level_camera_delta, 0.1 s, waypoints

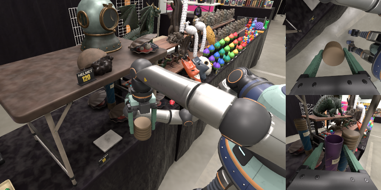R -44 560 859, 7 23 97, 100 2 -8, 67. L -2 440 455, 1 100 -1, 97 -1 25, 67. Camera 1542, 0 55 84, 100 0 0

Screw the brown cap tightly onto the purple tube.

R499537507494505501500 L500500500500501500490
